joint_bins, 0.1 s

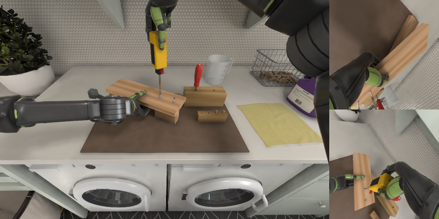R joints 123 7 -87 56 97 -82 28, 563 24 311, -3 -3 -100, 91 41 -4, 36, tips 13 21 124, 24 71 125, 7 72 125, -10 43 56, -22 42 51. L joints 96 41 -103 115 -145 58 64, 590 92 93, 91 -42 2, -11 -18 98, 12, tips 14 -32 124, 16 -60 125, 4 -58 124, -13 -55 121, -27 -57 109. Torso joints 459. Base. Head 0 41. Camera 109 1 438, 75 0 -66, 0 -100 0

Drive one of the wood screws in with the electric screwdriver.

127 128 128 129 127 129 129 55 128 128 128 128 128 128 128 128 128 128 128 128 128 128 128 128 128 128 128 128 128 128 0 128 128 128 128 128 128 128 128 128 128 128 128 128 128 128 128 128 128 128 128 128
